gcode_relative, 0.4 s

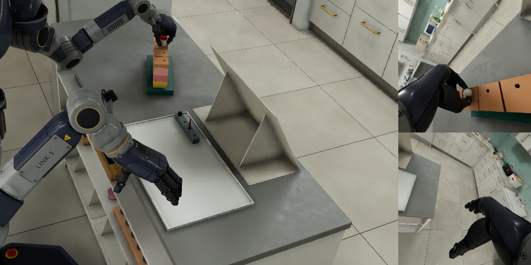R 468 -363 361, 0 0 -100, 100 0 0, 96, tips 15 -12 123, 21 106 124, 4 106 125, -13 107 122, -28 104 102. L 463 638 144, -6 25 -97, -88 -46 -7, 8, tips 14 -31 124, 15 -62 126, 7 -45 63, -10 -42 56, -22 -42 51. Base. Camera 505 -1142 1151, 6 78 -63, 100 0 9

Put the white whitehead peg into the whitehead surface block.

T1 G91 G1 X0.2 Y0.3 Z0.0
T2 G91 G1 X-0.7 Y-0.1 Z1.9 A0.0 B0.0 C0.0 S13.3
T2 M100 (thumb) -2.0 10.6 0.8
T2 M100 (index) -1.8 -12.2 2.1
